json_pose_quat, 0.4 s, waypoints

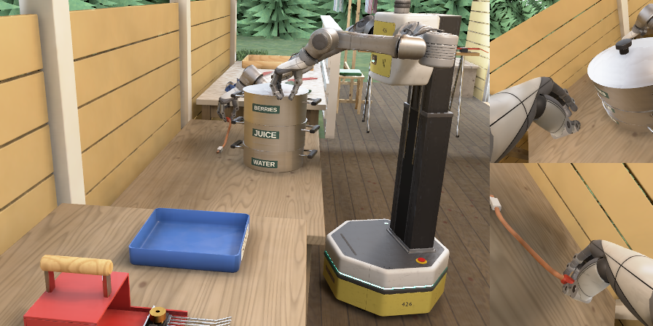R 737 -271 88, 1 -18 -98, 100 7 0, 14, tips 16 33 134, 26 63 136, 7 64 135, -11 46 60. L 614 394 326, 2 -15 -99, -86 50 -9, 17, tips 16 -34 134, 25 -69 135, 6 -66 136, -11 -67 131. Base. Camera 1006 2088 660, -14 -94 -32, -99 14 2
{"right": {"position": [0.737, -0.271, 0.088], "rotation": [0.066, 0.678, 0.729, -0.063], "gripper": 0.014, "thumb": [0.016, 0.033, 0.134], "index": [0.026, 0.063, 0.136], "middle": [0.007, 0.064, 0.135], "ring": [-0.011, 0.046, 0.060]}, "left": {"position": [0.614, 0.394, 0.326], "rotation": [0.029, 0.497, -0.865, 0.069], "gripper": 0.017, "thumb": [0.016, -0.034, 0.134], "index": [0.025, -0.069, 0.135], "middle": [0.006, -0.066, 0.136], "ring": [-0.011, -0.067, 0.131]}, "base": [0.000, 0.000, 0.000]}

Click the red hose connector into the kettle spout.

{"right": {"position": [0.731, -0.294, 0.091], "rotation": [0.073, 0.505, 0.859, -0.046], "gripper": 0.000, "thumb": [0.019, 0.065, 0.120], "index": [0.022, 0.045, 0.128], "middle": [0.006, 0.050, 0.128]}, "left": {"position": [0.657, 0.353, 0.225], "rotation": [0.056, 0.537, -0.826, 0.161], "gripper": 0.004, "thumb": [0.017, -0.041, 0.134], "index": [0.025, -0.062, 0.135], "middle": [0.006, -0.057, 0.135], "ring": [-0.011, -0.059, 0.131]}}
